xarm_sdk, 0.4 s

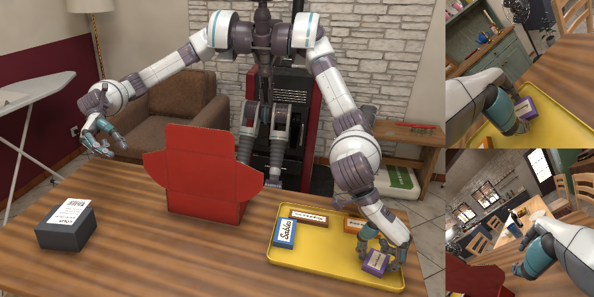R 864 -289 205, 19 89 -42, 98 -21 0, 19, tips 21 30 154, 23 86 155, 9 54 93. L 912 501 25, -1 0 -100, -31 -95 0, 31, tips 21 -18 153, 23 -84 155, 9 -54 92. Base. Camera 1627 307 699, -84 -27 -48, -30 95 -1
right.set_servo_cartesian([864.1, -289.2, 204.7, 179.6, -65.2, 78.1])
right.set_gripper_position(138)
right.move_thumb(21.3, 30.2, 153.5)
right.move_index(22.5, 85.5, 154.5)
right.move_middle(8.6, 54.3, 93.1)
left.set_servo_cartesian([912.3, 500.7, 25.5, 179.9, 0.3, -18.0])
left.set_gripper_position(219)
left.move_thumb(21.4, -18.0, 153.3)
left.move_index(22.9, -84.3, 154.6)
left.move_middle(8.9, -54.0, 92.0)
base.move(0.0, 0.0, 0.0)

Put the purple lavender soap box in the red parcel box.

right.set_servo_cartesian([864.0, -289.2, 204.9, 179.6, -65.2, 78.2])
right.set_gripper_position(140)
right.move_thumb(21.4, 30.1, 153.5)
right.move_index(22.5, 86.2, 154.5)
right.move_middle(8.5, 54.2, 93.1)
left.set_servo_cartesian([911.9, 499.7, 46.3, 179.9, 0.3, -18.0])
left.set_gripper_position(106)
left.move_thumb(22.4, -33.3, 151.4)
left.move_index(25.1, -69.2, 151.5)
left.move_middle(8.9, -54.0, 84.8)
base.move(0.1, -0.2, 0.0)
